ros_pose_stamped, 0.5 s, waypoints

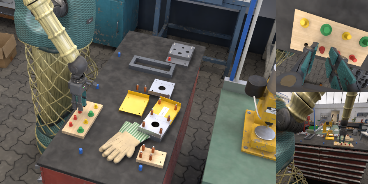R 517 -517 69, 0 -1 -100, 21 -98 1, 30. Base. Camera 1363 -1543 1214, -36 69 -62, 86 51 7
pose: {position: {x: 0.5169, y: -0.5172, z: 0.0687}, orientation: {x: 0.994, y: 0.106, z: 0.000, w: 0.003}}
gripper: {position: 0.0300}
base: {forward: 0.0000, left: 0.0000, turn_left: 0.000}

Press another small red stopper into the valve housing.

pose: {position: {x: 0.5173, y: -0.5174, z: 0.0431}, orientation: {x: 0.994, y: 0.106, z: 0.000, w: 0.003}}
base: {forward: 0.0001, left: 0.0000, turn_left: 0.000}
